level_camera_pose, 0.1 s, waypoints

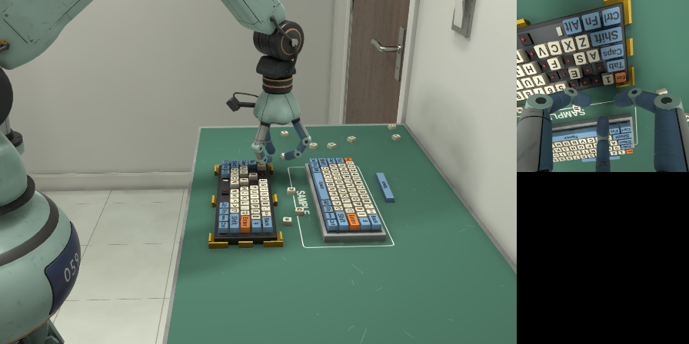R 35 480 1062, -1 100 0, 63 1 78, 36, tips 0 -26 133, 22 13 133, -22 13 133. Base. Camera 540, 0 43 90, 100 0 0
R509620516499600500563501578036t500500500i500500500m500500500 B500500500

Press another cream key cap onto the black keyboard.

R513621530500600501551499586036t500501499m500500499
